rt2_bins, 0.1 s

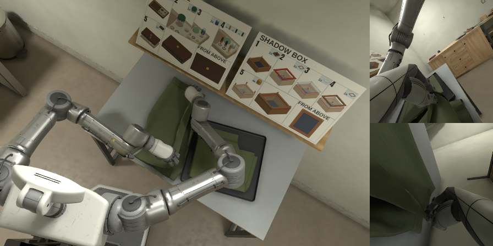R 749 -360 854, 54 -34 -77, 51 86 -3, 0, tips 19 52 131, 29 62 136, 7 55 133, -11 55 131. L 358 -318 911, -8 -42 -90, 17 88 -43, 0, tips 17 -40 136, 25 -54 136, 10 -56 137, -11 -51 131. Base. Camera 42 -335 2322, 34 0 -94, 22 -97 8

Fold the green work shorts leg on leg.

0 127 126 127 129 130 128 254 128 128 128 128 128 128 128 128 128 128 128 128 126 125 122 128 128 127 255 128 128 128 128 128 128 128 128 128 128 128 128 128 128 128
